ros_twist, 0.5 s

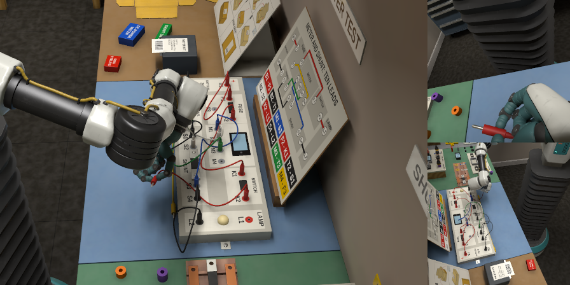R 135 -493 123, -73 -34 -59, -14 92 -36, 1, tips 17 35 106, 19 56 108, 7 45 63, -10 43 56, -22 42 51. Base. Camera -709 -829 1131, 70 17 -69, 26 -96 3

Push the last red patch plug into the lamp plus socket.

twist: {linear: {x: 0.053, y: -0.043, z: 0.047}, angular: {x: -0.52, y: 0.00, z: -0.50}}
gripper: {position: 0.000}
thumb: {thumb_x: 0.000, thumb_y: 0.000, thumb_z: 0.000}
index: {index_x: 0.000, index_y: 0.000, index_z: 0.000}
middle: {middle_x: 0.000, middle_y: 0.000, middle_z: 0.000}
ring: {ring_x: 0.000, ring_y: 0.000, ring_z: 0.000}
little: {little_x: 0.000, little_y: 0.000, little_z: 0.000}
cmd_vel: {linear: {x: 0.000, y: 0.000}, angular: {z: 0.000}}
